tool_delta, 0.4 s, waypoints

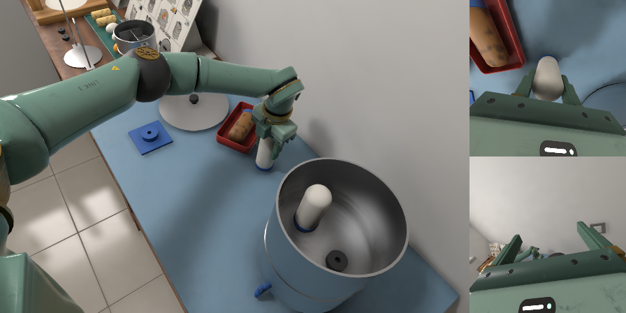R 206 62 -2, 47 7 88, 86 19 -48, 110. L 129 652 535, -1 100 0, 63 1 -77, 48. Base. Camera 737, 5 79 61, 100 -6 0

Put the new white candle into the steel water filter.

R500500500 L500500496500500500490 B500500500
